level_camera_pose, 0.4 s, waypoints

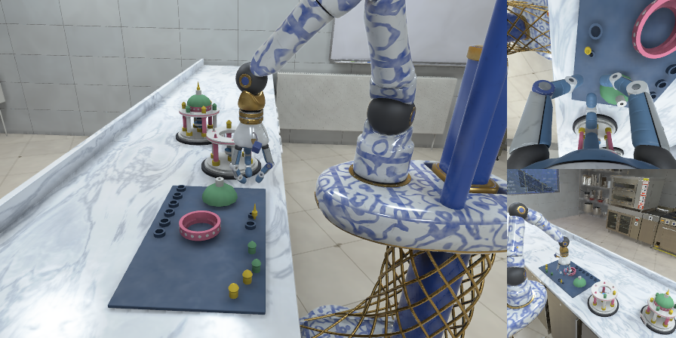R 1 389 814, 1 100 1, -93 0 36, 29, tips 0 -23 147, 19 11 146, -20 11 147. Base. Camera 509, 1 41 91, 100 -2 0
R500597453501600501407500536029t500500500i500500500m500500500 B500500500

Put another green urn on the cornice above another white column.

R502607414501600501406500535029i500499500m499500500
